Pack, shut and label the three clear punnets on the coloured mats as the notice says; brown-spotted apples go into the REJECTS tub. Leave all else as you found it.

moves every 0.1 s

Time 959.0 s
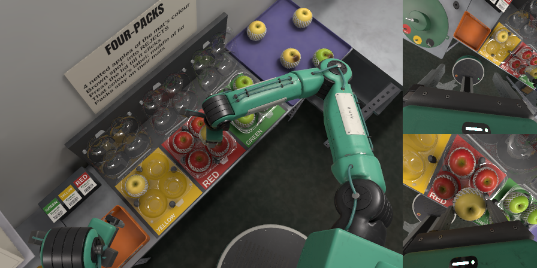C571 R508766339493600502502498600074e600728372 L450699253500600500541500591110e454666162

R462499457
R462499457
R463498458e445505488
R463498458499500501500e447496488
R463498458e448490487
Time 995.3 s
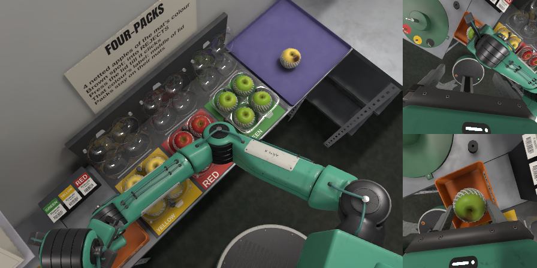C571 R431767257476596484445500583073e516734323 L450699253500600500541499591110e454666162

R477532480
R489537490
R497534498
R502527503
R502520502e503507499
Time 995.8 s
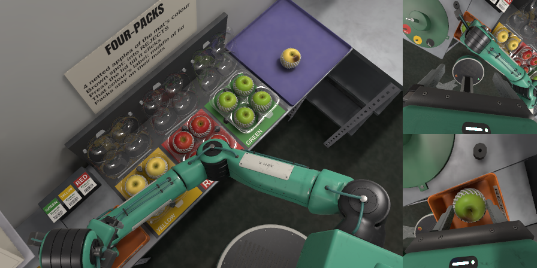C571 R425784251476596484444500583073e514741314 L450699253501600501541499591110e454666162

R502510501
hold
R502501501
hold
R502501501500500500521
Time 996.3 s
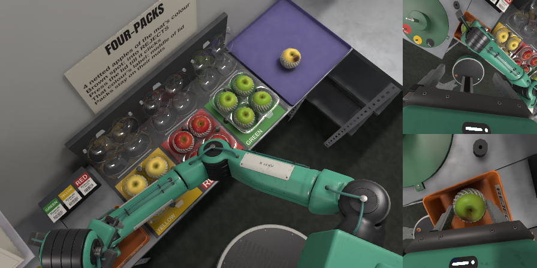C571 R425786251475596484444500583075e515741315 L450699253500600501541499591110e454666162

hold
hold
hold
R501496500
R501485500
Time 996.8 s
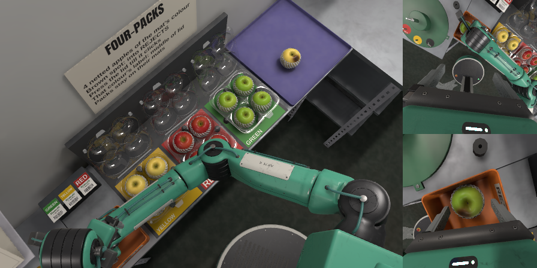C571 R425786251476596484444500583094e515741315 L450699253501600501541499591110e454666162

R502473501
R511465510500501499500
R521465521500502499500
R530477532501503499500
R537492539501504499500
